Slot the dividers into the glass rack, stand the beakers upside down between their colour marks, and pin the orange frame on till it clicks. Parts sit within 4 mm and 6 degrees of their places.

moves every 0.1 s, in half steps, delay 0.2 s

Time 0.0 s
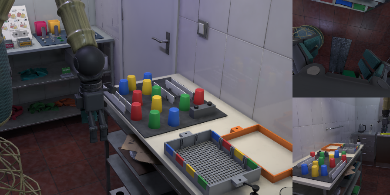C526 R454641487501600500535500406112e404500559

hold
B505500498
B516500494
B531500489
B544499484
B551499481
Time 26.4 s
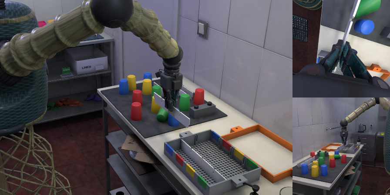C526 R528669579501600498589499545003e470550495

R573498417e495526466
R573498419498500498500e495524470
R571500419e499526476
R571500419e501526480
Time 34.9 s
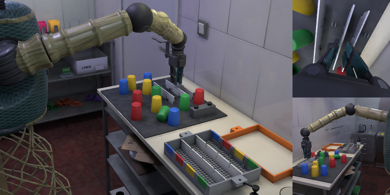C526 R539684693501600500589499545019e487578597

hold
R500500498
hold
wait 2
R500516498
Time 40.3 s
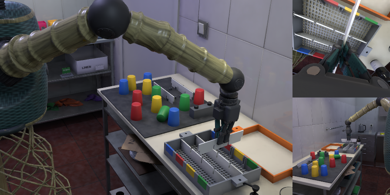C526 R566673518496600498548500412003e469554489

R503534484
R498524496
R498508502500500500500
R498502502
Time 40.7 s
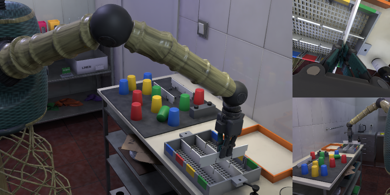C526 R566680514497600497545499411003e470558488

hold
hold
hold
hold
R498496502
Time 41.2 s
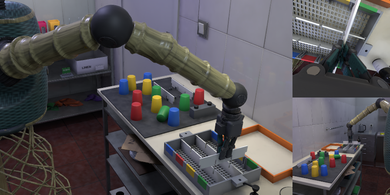C526 R566680514496600497545499411003e471559488

R498496504
hold
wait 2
R498506500
R496516500
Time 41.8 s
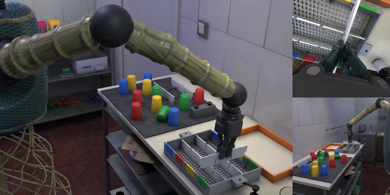C526 R566680515496600497545499411003e471559489

R496522500
R498522500
R500520502
R500516502
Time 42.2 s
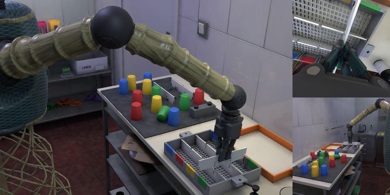C526 R566685514496600497545499411003e472560489

R500512502
R502510502
R502510502
R500512502502500498500
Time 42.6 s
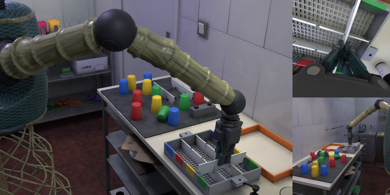C526 R566688515496600497545499411003e473562490

R498516500504500496500
R496520500504500494500
R496522500
R498520500
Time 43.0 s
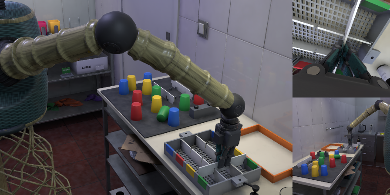C526 R566691515498600499545500411003e473564488

R500516502500500498500e502512494
R498510502
hold
hold
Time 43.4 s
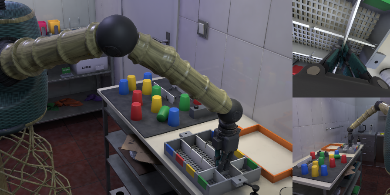C526 R566696515500600500545499411003e474566488

R500498502
hold
R500498502500500500510
hold
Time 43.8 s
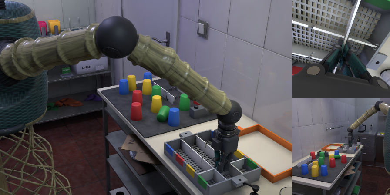C526 R566696515500600500545500411003e474566488

hold
hold
R498496500
R498478500
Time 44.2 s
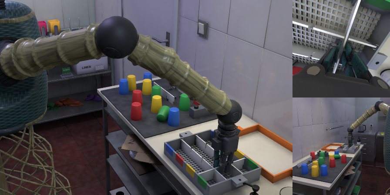C526 R566696515500600500545500411016e474566488

R498456502
R499438514500504500500
R497432530500508500500
R492442558500514500500e495460526
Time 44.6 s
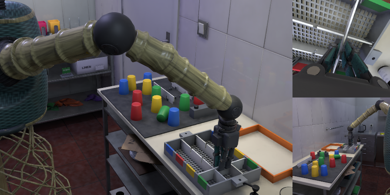C526 R566686516500600500543500410016e471561488

R489458583500520502500e504462544
R490474599498524502500e515464561
R488488607498526500503e519468569
R489496611500526500503
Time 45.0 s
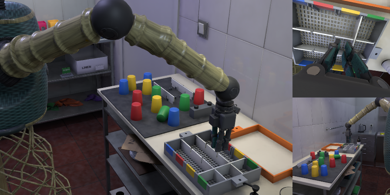C526 R564678532500600500531500405016e472552497

R487500611502526500500
R487500611502526500500
R487500609500526500500e517484579
R489498609500528500500e515486579
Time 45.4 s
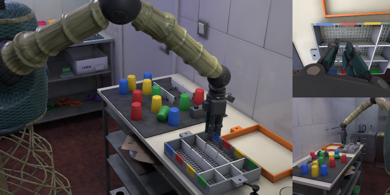C526 R562677556500600500511500401019e476547515

R489498609500528500500e514488583
R487498611500526500500
R487500611502526500500
R489500609502526500500
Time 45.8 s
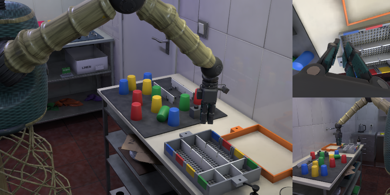C526 R559677580500600499490499401019e479544534

R489500607500526500500e506498586
R489500609500526500500e504500586
R487500611500526500500e500502586
R487500609500526500500
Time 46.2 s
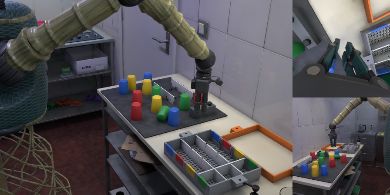C526 R557677604500600500470500405019e481543554

R489500609502528498500
R489498609502528498500
R489498609500526500500e492514584
R487500609500526500500e491518580
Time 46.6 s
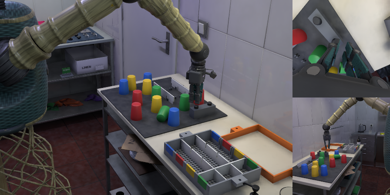C526 R554677629501600500450500413019e479544574

R487502609502526500500
R489500609502526500500
R489498609500526498500
R489500609500526498500
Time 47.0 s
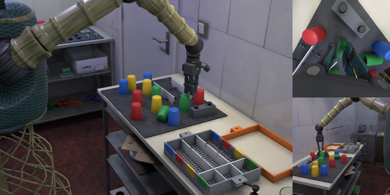C526 R552677656500600500432500427019e476549593

R489500609500528500500e483536575
R489500607502528500500e485540569
R488502603502526500500e481542569
R488500593500522498500e486542559
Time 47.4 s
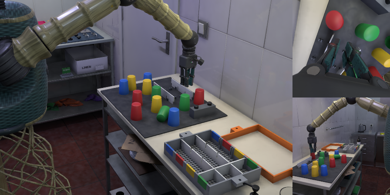C526 R550677677500600500420500441019e472557611

R489504581500518498500e498542536
R494516558502514498500e505542524
R498528536502510500500e509540514
R497530520e512532503
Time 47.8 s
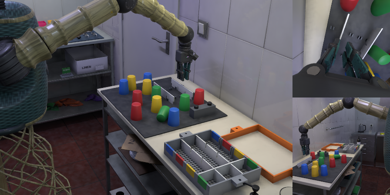C526 R548680696501600500411501454019e471566620

R500522506e512520495
R498512500e508510494
hold
hold
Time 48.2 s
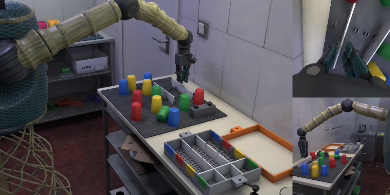C526 R547684697501600500411501455019e473572620

hold
hold
hold
R502500498
R502500496
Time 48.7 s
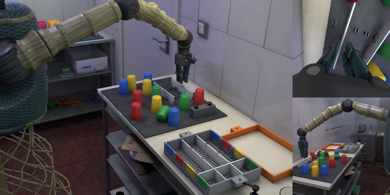C526 R547684697501600500411501455019e473571620

hold
R500500500
hold
hold
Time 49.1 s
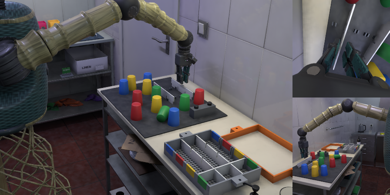C526 R548684697501600500411501455019e473571620

R500516500
R500532500
R498542500
R498540500
R498528500
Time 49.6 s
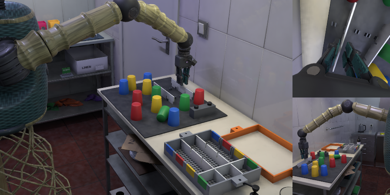C526 R548689697501600500411501455019e474575621

R500518500
hold
hold
R500498500500500500481
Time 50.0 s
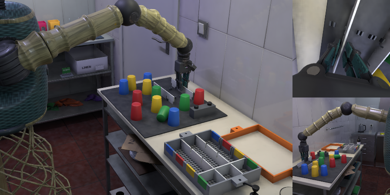C526 R548695697501600500411501455019e474578622

hold
hold
hold
R498496500
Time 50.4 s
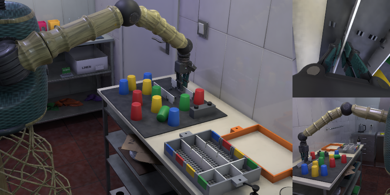C526 R548694697501600500411501455003e474578622

R498472500
R500442500
R500416494e493446480
R501404484500496500500
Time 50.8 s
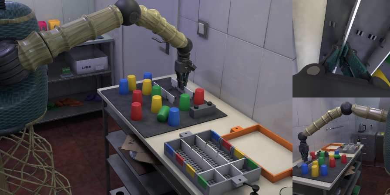C526 R548690697501600500411501455003e473574621

R504406460500488500500
R505418436500482502500
R506444412500478502500
R508470396498472502500e514446415
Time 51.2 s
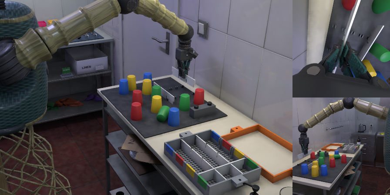C526 R548671691502600500414502449003e472558612

R507490390498470502500e520458409
R507498390498470502500
R507498390500470502500
R505498390500470502500
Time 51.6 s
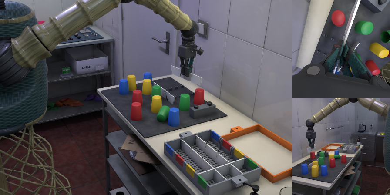C526 R549665668501600500426501433003e475547593

R507498390498470502500e512480407
R507500390498470502500e512486407
R509500390498470502500e508488408
R507498390498470500500e504488408
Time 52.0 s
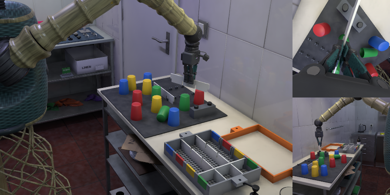C526 R551665643500600500444500417003e478542572

R507498390500470500500
R507498390500470502500
R507500390500470502500
R507500392498470502500e496504408
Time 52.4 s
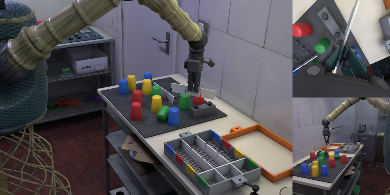C526 R552665619499600500465500406003e478540551

R507498392498470502500e494506406
R507498390500470502500e490506408
R507498390500472502500e488508408
R507500390498472502500e486514411
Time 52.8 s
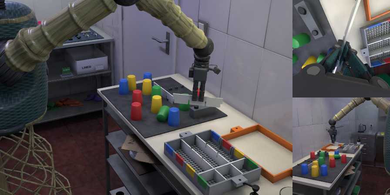C526 R554665594498600499488499401003e477540530

R507498390498470500500e482514413
R507498392500470500500e478516415
R507496392500470502500e479518419
R505500390498470502500e479522421
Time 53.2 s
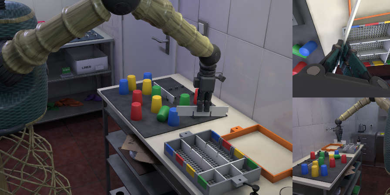C526 R556665569498600499510499401003e473544510

R507504392498470500500
R508508398500472500500
R504522414500476502500
R503540432500482502500e496536458
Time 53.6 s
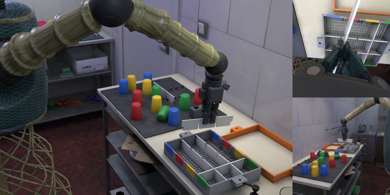C526 R557666545497600498533499406003e468549493

R504552456498488500500e505536476
R503554476498494500500
R498542492
R498524500500498498500
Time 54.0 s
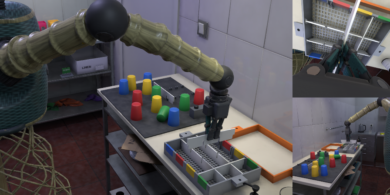C526 R558677531496600498545500411003e469557488

R498510502
R498502502500500500500
hold
hold
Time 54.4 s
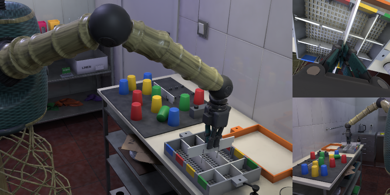C526 R558680531496600498545500411003e470558488

hold
hold
R498496502
hold
hold
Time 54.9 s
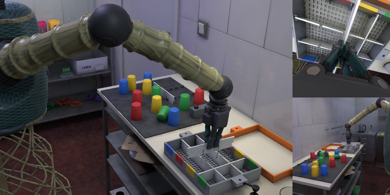C526 R558680531496600498545500411003e470558488

hold
R500506502
R500514502
R498520502
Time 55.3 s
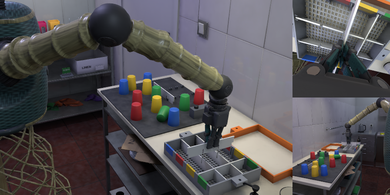C526 R558681531496600498545500411003e470558488

R498522502
R498520502
R500518502
R502512502
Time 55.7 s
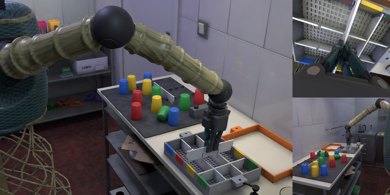C526 R558685531496600498545500411003e471560489

R502508502e504510496
R500510502500500498500
R498516500
R496518500502500496500
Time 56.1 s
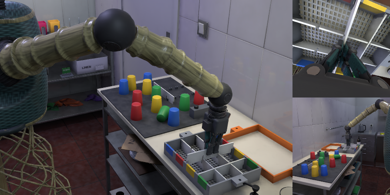C526 R558688531497600498545499411003e473562489

R498520500504500494500
R496520500
R498520500502500498500
R500516502
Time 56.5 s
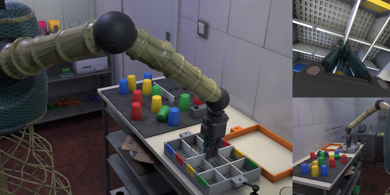C526 R558693531500600499545500411003e473563488

R500510502
hold
hold
hold
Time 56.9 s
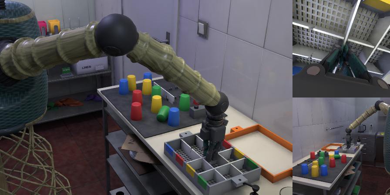C526 R558695531500600500545500411003e473564488

hold
hold
R498498500500500500510
hold
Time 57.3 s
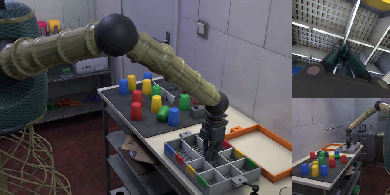C526 R558695531500600500545500411003e473565488

hold
hold
R500488502
R500468502
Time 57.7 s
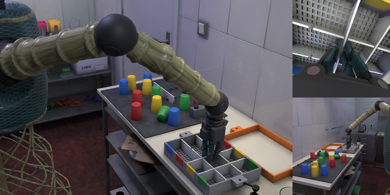C526 R558695531500600500545500411016e473565488

R498446508500498498500e482476491
R495430518500496498500e480468493
R488434541500490500500e486466505
R483450569500480500500e497470520
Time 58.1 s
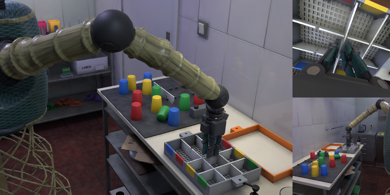C526 R557683534501600500547500412016e470559487

R480470587498474502500e507478534
R476484601498470502500e518486543
R472494605500470500497
R472500607502468500500
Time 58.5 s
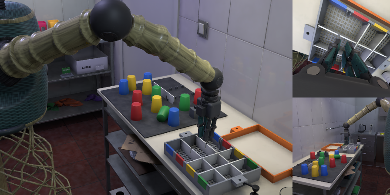C526 R553677551500600499562499422016e471554494

R473500607502468500500e522494553
R473498607500470500500e522496553
R474498605500470500500e524498557
R474500605500468500500e523500559
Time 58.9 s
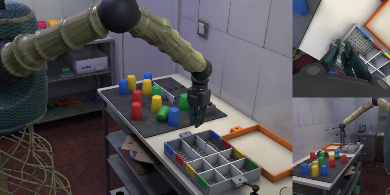C526 R547677574501600499579499438013e476552506

R472500605502468500500e523502561
R473500607502470500500e521502561
R473498607502470500500e521504565
R472500605500468500500e519506565
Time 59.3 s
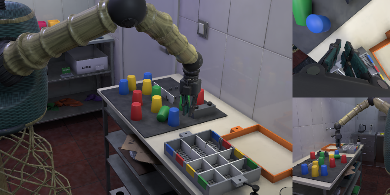C526 R541677601501600500592499462013e481552520

R474500605500468500500e519508567
R474500605502470500500e517510569
R472500605502470500500e515512569
R472498605500470500500e513514572
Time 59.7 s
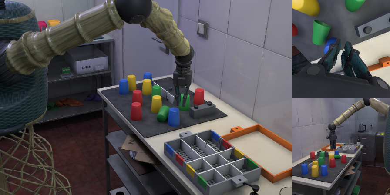C526 R535678624501600500599499485013e485553536

R474500605500470500500e513516574
R474500605502468500500e511518574
R474500605502468500500e507518574
R472500605500470500500e505522576
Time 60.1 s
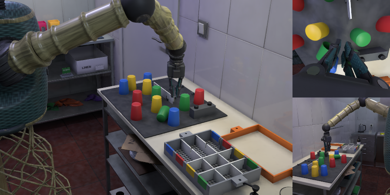C526 R530677648501600500600499509013e488557552

R472498605500470500500e503522576
R474500603502470500500e501522576
R476500595502472500500e499522570
R479502583500474500500e499524562
